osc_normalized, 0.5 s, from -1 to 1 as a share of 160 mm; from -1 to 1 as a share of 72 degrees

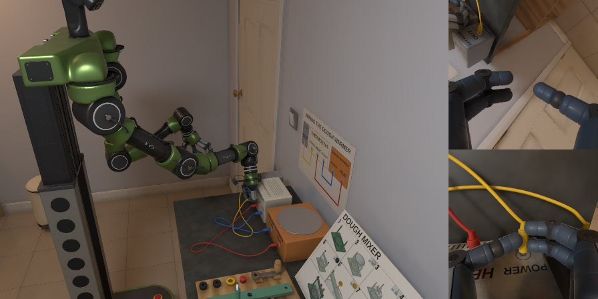R 615 20 892, -2 11 -99, -7 99 11, 2, tips 0 -9 126, 12 10 131, -12 10 130. L 471 274 1006, 59 -26 -76, -41 72 -56, 23, tips 0 20 129, 12 -20 131, -12 -20 130. Base. Camera 238 -1242 1808, 18 87 -45, 98 -21 -1

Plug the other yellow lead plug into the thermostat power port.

[0.067, -0.001, 0.010, -0.002, 0.007, 0.003, 1.00, 0.000, 0.000, 0.000, 0.000, 0.000, 0.000, 0.000, 0.000, 0.000, -0.002, 0.000, 0.001, 0.000, 0.000, 0.000, 0.64, 0.000, 0.000, 0.000, 0.000, 0.000, 0.000, 0.000, 0.000, 0.000, -0.003, 0.001, 0.000]
